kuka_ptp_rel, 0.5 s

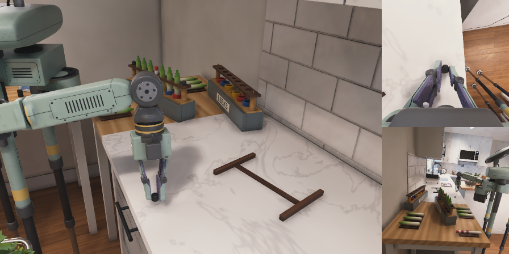R joints 103 104 -75 107 -80 99 -98, 545 -367 41, 3 -14 -99, -97 -23 0, 16. Torso joints 611. Base. Camera 606 -991 512, 3 90 -44, 100 -3 1

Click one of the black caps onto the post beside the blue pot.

PTP_REL {A1 -8.74, A2 4.43, A3 4.63, A4 1.25, A5 4.25, A6 1.80, A7 0.18}
GRIP(8.5)
